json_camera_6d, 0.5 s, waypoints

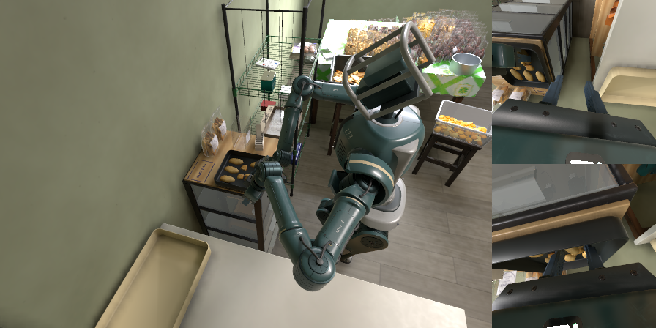R 28 59 1241, -55 39 74, -31 72 -62, 37. L 11 121 1004, -28 47 83, -50 67 -55, 42. Base. Camera 1874, -8 -67 -74
{"right": {"position": [0.028, 0.059, 1.241], "rotation": [0.776, 0.568, 0.273, -0.312, 0.723, -0.617], "gripper": 0.037}, "left": {"position": [0.011, 0.121, 1.004], "rotation": [0.820, 0.570, -0.042, -0.496, 0.672, -0.550], "gripper": 0.042}, "base": [0.000, 0.000, 0.000]}

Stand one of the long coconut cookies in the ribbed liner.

{"right": {"position": [0.030, 0.054, 1.247], "rotation": [0.777, 0.568, 0.272, -0.312, 0.723, -0.616], "gripper": 0.037}, "left": {"position": [0.011, 0.121, 1.004], "rotation": [0.820, 0.570, -0.043, -0.496, 0.672, -0.550], "gripper": 0.042}, "base": [0.000, 0.000, 0.000]}
